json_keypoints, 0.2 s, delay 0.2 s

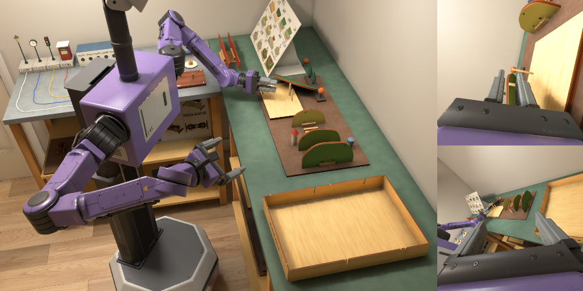R 479 -212 1225, 32 90 -31, 81 -42 -40, 94. L 386 534 948, 99 9 -6, -5 -7 -100, 24. Base. Camera 832 -1015 2053, -32 67 -67, 92 38 -6
{"right": {"points": [441.0, -319.6, 1261.6, 432.9, -187.7, 1247.9, 525.4, -236.0, 1201.9]}, "left": {"points": [267.1, 522.8, 954.2, 385.3, 532.5, 925.6, 387.4, 535.5, 969.5]}, "base": [0.0, 0.0, 0.000]}

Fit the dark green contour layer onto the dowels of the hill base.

{"right": {"points": [441.1, -319.6, 1261.5, 433.0, -187.7, 1247.9, 525.4, -236.0, 1202.0]}, "left": {"points": [296.2, 513.9, 971.8, 401.3, 555.3, 925.6, 407.3, 564.2, 968.3]}, "base": [-0.2, 0.0, 0.000]}
